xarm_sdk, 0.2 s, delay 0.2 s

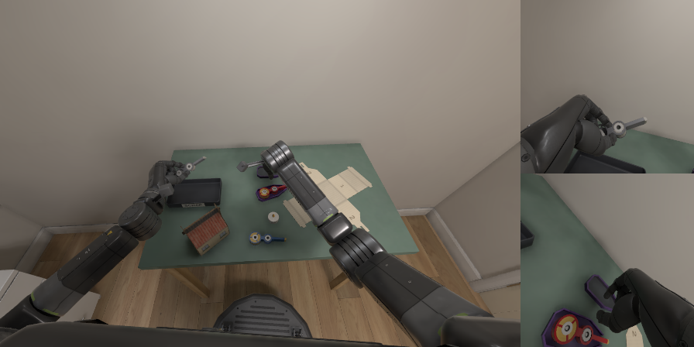R 563 -1 863, 5 -12 -99, 97 26 1, 13, tips 15 26 124, 15 65 126, 7 44 68, -10 41 62, -21 39 56. L 485 280 952, 73 -39 -57, -66 -62 -42, 2, tips 16 -32 124, 16 -56 126, 6 -44 66, -10 -42 58, -21 -41 53. Base. Head 3 50. Camera 69 7 1452, 64 4 -77, 6 -100 0
right.set_servo_cartesian([562.7, -1.0, 862.5, 179.2, 7.6, 105.0])
right.set_gripper_position(118)
right.move_thumb(15.3, 26.2, 124.4)
right.move_index(15.2, 65.2, 125.6)
right.move_middle(6.5, 43.9, 68.4)
right.move_ring(-9.8, 41.3, 62.0)
right.move_little(-21.3, 39.3, 56.5)
left.set_servo_cartesian([484.6, 280.2, 951.6, -143.2, -45.1, -75.0])
left.set_gripper_position(22)
left.move_thumb(15.5, -32.4, 124.3)
left.move_index(16.5, -55.9, 125.9)
left.move_middle(6.5, -43.8, 66.1)
left.move_ring(-9.7, -41.9, 58.4)
left.move_little(-21.3, -40.9, 53.0)
base.move(0.0, 0.0, 0.0)
head.move(3.3, 50.2)

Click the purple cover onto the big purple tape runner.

right.set_servo_cartesian([614.3, 1.6, 847.7, 180.0, -4.5, 96.6])
right.set_gripper_position(116)
right.move_thumb(15.3, 26.1, 124.4)
right.move_index(15.0, 65.8, 125.6)
right.move_middle(6.6, 43.9, 71.6)
right.move_ring(-9.8, 41.3, 65.4)
right.move_little(-21.3, 39.2, 58.2)
left.set_servo_cartesian([485.6, 279.9, 951.5, -143.2, -45.1, -75.0])
left.set_gripper_position(1)
left.move_thumb(17.5, -37.4, 123.3)
left.move_index(17.1, -51.3, 124.5)
left.move_middle(6.5, -43.8, 66.2)
left.move_ring(-9.7, -41.9, 59.4)
left.move_little(-20.9, -40.9, 53.1)
